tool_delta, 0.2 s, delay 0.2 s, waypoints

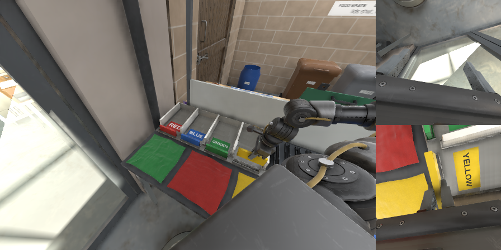R 316 535 352, -18 98 9, 49 0 87, 11. L -531 308 -52, 0 100 0, -85 0 -52, 110. Base. Head -32 43. Camera 642, 0 68 73, 100 0 0

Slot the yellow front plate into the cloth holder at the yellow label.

R492500542500500499489 L501500500 B500500500 E501500
